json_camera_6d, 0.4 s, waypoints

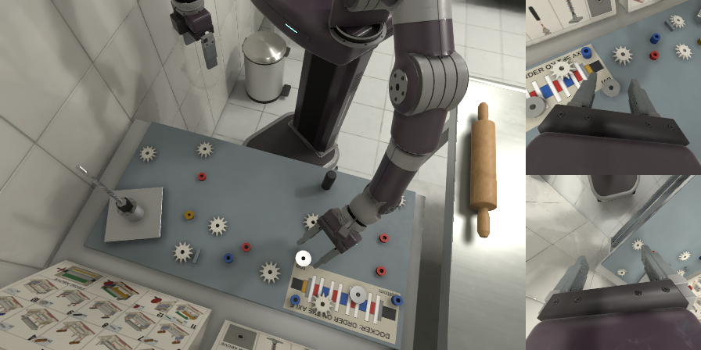R -159 -317 773, -1 42 91, 61 72 -33, 94. L 120 192 760, -63 65 43, -54 -76 36, 57. Base. Camera 849, 1 -42 -91
{"right": {"position": [-0.159, -0.317, 0.773], "rotation": [0.796, -0.547, 0.260, 0.606, 0.723, -0.333], "gripper": 0.094}, "left": {"position": [0.120, 0.192, 0.760], "rotation": [-0.557, 0.010, -0.830, -0.545, -0.759, 0.357], "gripper": 0.057}, "base": [0.000, 0.000, 0.000]}

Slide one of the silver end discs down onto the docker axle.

{"right": {"position": [-0.159, -0.316, 0.773], "rotation": [0.796, -0.547, 0.260, 0.606, 0.723, -0.332], "gripper": 0.094}, "left": {"position": [0.107, 0.216, 0.799], "rotation": [-0.557, 0.010, -0.830, -0.545, -0.759, 0.357], "gripper": 0.057}, "base": [0.000, 0.000, 0.000]}
